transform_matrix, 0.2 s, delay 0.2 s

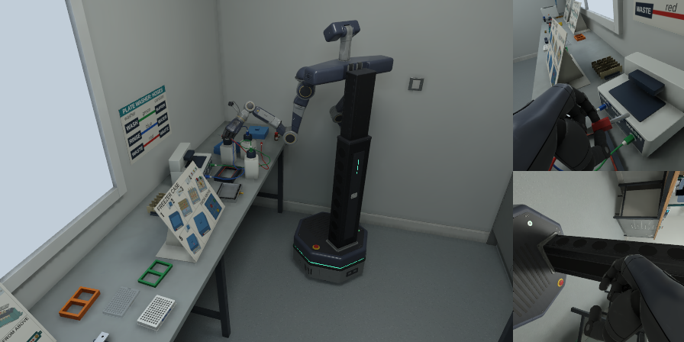R 150 -172 628, 0 71 -71, -100 -6 -6, 13, tips 17 27 106, 17 67 108, 6 43 74, -10 41 66, -22 39 60. L 270 647 1020, 29 39 -87, 67 -73 -11, 3, tips 18 -34 106, 18 -58 108, 6 -45 63, -10 -43 56, -22 -42 50. Base. Camera -1568 1347 1906, 78 -38 -49, -45 -89 -2
right matrix: 0.087 -0.996 0.001 0.150 -0.703 -0.061 0.709 -0.172 -0.706 -0.063 -0.705 0.628; gripper: 0.013; thumb: 0.017 0.027 0.106; index: 0.017 0.067 0.108; middle: 0.006 0.043 0.074; ring: -0.010 0.041 0.066; little: -0.022 0.039 0.060
left matrix: 0.681 0.672 0.291 0.270 0.554 -0.733 0.395 0.647 0.479 -0.107 -0.871 1.020; gripper: 0.003; thumb: 0.018 -0.034 0.106; index: 0.018 -0.058 0.108; middle: 0.006 -0.045 0.063; ring: -0.010 -0.043 0.056; little: -0.022 -0.042 0.050
base: 0.000 0.000 0.000

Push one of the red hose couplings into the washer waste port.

right matrix: 0.087 -0.996 0.001 0.150 -0.703 -0.061 0.709 -0.173 -0.706 -0.063 -0.706 0.628; index: 0.017 0.068 0.108; middle: 0.006 0.044 0.075; little: -0.021 0.040 0.059
left matrix: 0.572 0.789 0.225 0.239 0.709 -0.614 0.349 0.698 0.413 -0.040 -0.910 0.945; gripper: 0.000; thumb: 0.020 -0.052 0.095; index: 0.022 -0.041 0.098; ring: -0.011 -0.044 0.056; little: -0.021 -0.041 0.051
